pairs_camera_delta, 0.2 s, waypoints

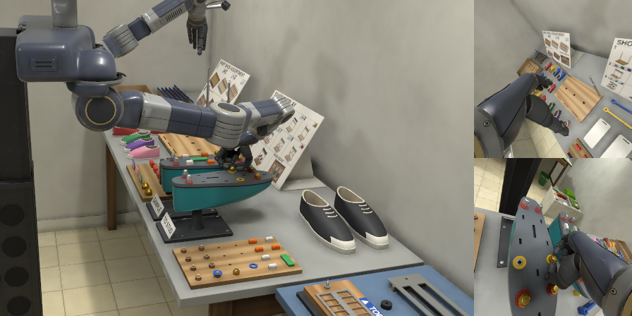R -14 40 1684, -11 93 35, -97 -17 17, 10, tips 17 29 106, 17 65 108, 6 43 74, -10 40 66, -22 39 59. L -133 -399 2075, -6 94 33, -1 33 -94, 96, tips 15 12 123, 21 -106 124, 4 -106 125, -13 -107 122, -28 -104 102. Base. Camera 753, 6 -94 -33

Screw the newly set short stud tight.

R: position x=+0 y=+0 z=+1 rotation rx=-0.1 ry=+0.3 rz=+0.0 grip=-7 thumb thumb_x=+0 thumb_y=+5 thumb_z=+0 index index_x=+0 index_y=-5 index_z=+0 middle middle_x=+0 middle_y=+0 middle_z=+0 ring ring_x=+0 ring_y=+0 ring_z=+0 little little_x=+0 little_y=+0 little_z=+0 | L: position x=+0 y=+0 z=+1 rotation rx=-0.1 ry=+0.1 rz=+0.0 | base forward=+0 left=+0 turn_left=+0.0
